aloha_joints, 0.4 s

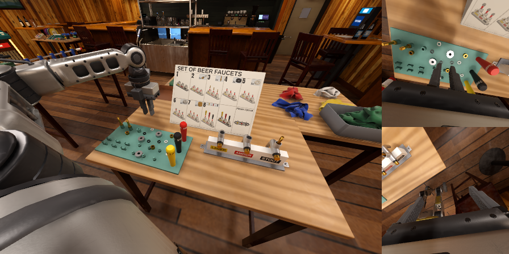R joints 118 61 -89 107 112 -111 50, 377 -281 311, 0 0 -100, 0 -100 0, 110. L joints 97 86 -93 105 92 -94 38, 371 441 152, 0 -1 -100, 33 -94 1, 20. Torso joints 461. Base. Head 34 42. Camera 109 47 461, 61 42 -67, 57 -82 0
[1.696, 1.493, -1.618, 1.825, 1.607, -1.642, 0.667, 0.18, 2.065, 1.072, -1.546, 1.869, 1.951, -1.930, 0.872, 1.00, 0.461, 0.000, 0.000, 0.000, 0.602, 0.735]

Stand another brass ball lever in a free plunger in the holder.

[1.644, 1.632, -1.599, 1.666, 1.566, -1.616, 0.360, 0.18, 2.065, 1.071, -1.546, 1.869, 1.951, -1.930, 0.872, 1.00, 0.461, 0.000, 0.000, 0.000, 0.600, 0.733]
